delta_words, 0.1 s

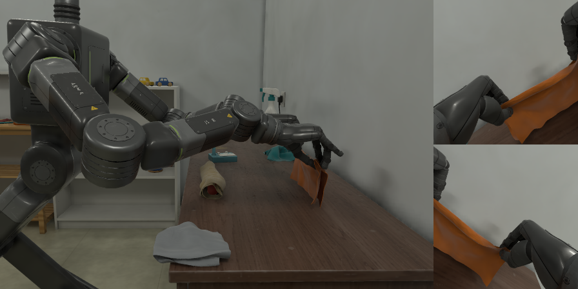R 247 191 812, 55 82 11, 82 -56 8, 0, tips 14 36 123, 19 49 125, 3 48 124, -12 47 121, -27 88 110. L 243 191 1008, 56 82 -9, -82 57 6, 0, tips 14 -31 124, 18 -46 124, 4 -45 124, -12 -47 122, -27 -49 109. Base. Camera 1108, 0 18 98, 100 -1 0

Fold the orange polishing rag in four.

R right 5 up 5 tipright 3t503517493i501489495m501496498r500500500l500501500 L right 5 up 3 away 1 tipright 3t503482494i501509496m501503498r500499500l500500500 B500500500
